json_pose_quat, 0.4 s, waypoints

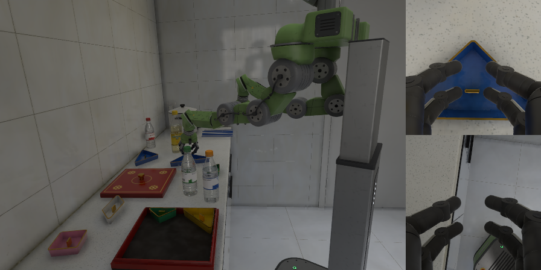R 530 -247 216, 27 -32 -91, -77 -64 0, 27, tips 18 -22 146, 18 22 146, -18 22 146, -18 -22 146. L 744 -1 66, 38 -32 -87, -65 -76 0, 27, tips 18 22 146, 18 -22 147, -18 -22 146, -18 21 146. Base. Camera -222 1059 538, 61 -75 -26, -79 -61 -6
{"right": {"position": [0.530, -0.247, 0.216], "rotation": [0.090, 0.884, -0.414, 0.196], "gripper": 0.027, "thumb": [0.018, -0.022, 0.146], "index": [0.018, 0.022, 0.146], "middle": [-0.018, 0.022, 0.146], "ring": [-0.018, -0.022, 0.146]}, "left": {"position": [0.744, -0.001, 0.066], "rotation": [0.090, 0.908, -0.332, 0.240], "gripper": 0.027, "thumb": [0.018, 0.022, 0.146], "index": [0.018, -0.022, 0.147], "middle": [-0.018, -0.022, 0.146], "ring": [-0.018, 0.021, 0.146]}, "base": [0.000, 0.000, 0.000]}

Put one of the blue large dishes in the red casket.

{"right": {"position": [0.529, -0.247, 0.216], "index": [0.018, 0.022, 0.147], "middle": [-0.018, 0.022, 0.147], "ring": [-0.018, -0.022, 0.147]}, "left": {"position": [0.744, -0.001, 0.035], "rotation": [0.088, 0.907, -0.332, 0.244], "gripper": 0.028, "index": [0.018, -0.022, 0.146]}}
